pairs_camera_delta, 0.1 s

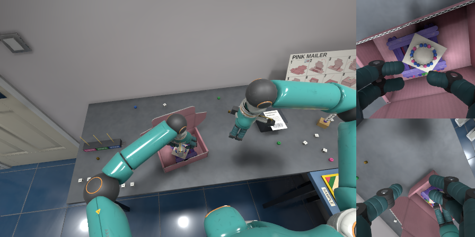R 218 35 644, 5 41 91, -37 85 -37, 36, tips 0 -27 146, 12 26 146, -12 26 146. L 22 126 804, 11 46 88, -99 4 11, 26, tips 0 22 129, 12 -21 131, -12 -21 130. Base. Camera 848, -5 -56 -83

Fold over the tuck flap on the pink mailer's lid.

R: position x=-50 y=-12 z=+15 rotation rx=+4.0 ry=-6.4 rz=-11.0 grip=-1 thumb thumb_x=+0 thumb_y=+0 thumb_z=+0 index index_x=+0 index_y=+0 index_z=+0 middle middle_x=+0 middle_y=+0 middle_z=+0 | L: position x=-9 y=+17 z=-6 rotation rx=+5.2 ry=+9.4 rz=+10.2 grip=+1 thumb thumb_x=+0 thumb_y=+1 thumb_z=+0 index index_x=+0 index_y=-1 index_z=+0 middle middle_x=+0 middle_y=-1 middle_z=+0 | base forward=+0 left=+0 turn_left=+0.0
